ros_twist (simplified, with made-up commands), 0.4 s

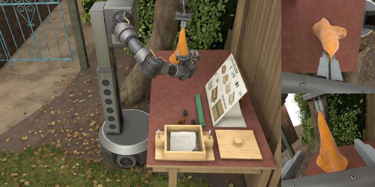R 471 -179 1089, -2 100 3, 100 2 0, 110. L 452 38 1158, 0 0 -100, -97 25 0, 2. Base. Camera 359 -1811 1968, -10 80 -59, 99 9 -5

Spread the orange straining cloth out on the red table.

right_twist: {linear: {x: 0.000, y: 0.000, z: 0.000}, angular: {x: 0.00, y: 0.00, z: 0.00}}
right_gripper: {position: 0.110}
left_twist: {linear: {x: 0.002, y: 0.002, z: -0.025}, angular: {x: -0.01, y: -0.01, z: -0.54}}
left_gripper: {position: 0.000}
cmd_vel: {linear: {x: 0.000, y: 0.000}, angular: {z: 0.000}}
